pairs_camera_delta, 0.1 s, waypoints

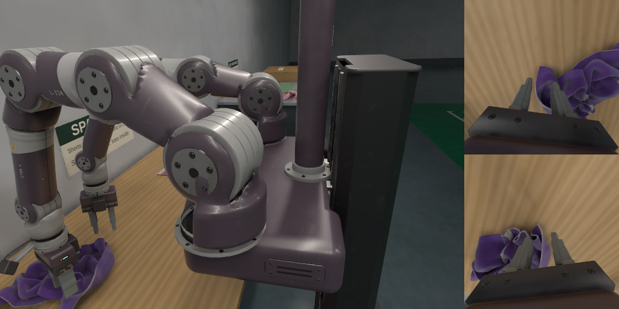R -388 219 897, 1 93 36, 92 -15 36, 39. L -387 304 682, 1 92 40, -80 -23 55, 38. Base. Camera 1401, -5 -92 -38

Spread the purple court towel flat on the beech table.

R: position x=+1 y=+20 z=+8 rotation rx=+0.0 ry=-0.1 rz=+0.0 | L: position x=+1 y=+20 z=+8 rotation rx=+0.1 ry=-0.2 rz=+0.0 grip=+1 | base forward=+0 left=+0 turn_left=+0.0
